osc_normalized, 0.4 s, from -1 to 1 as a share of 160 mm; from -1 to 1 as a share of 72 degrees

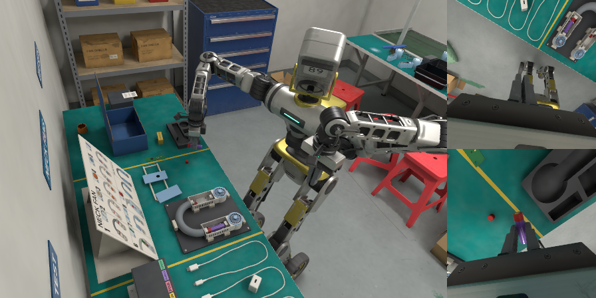R 316 -327 51, 1 0 -100, -69 -72 0, 17. L 328 259 332, 0 0 -100, 0 -100 0, 4. Base. Camera 980 554 983, -53 -55 -65, -76 64 8

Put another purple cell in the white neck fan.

[0.254, 0.418, 0.142, 0.000, 0.004, 0.120, 0.84, 0.000, 0.000, 0.000, 0.000, 0.000, 0.000, 0.87, 0.000, 0.000, 0.000]
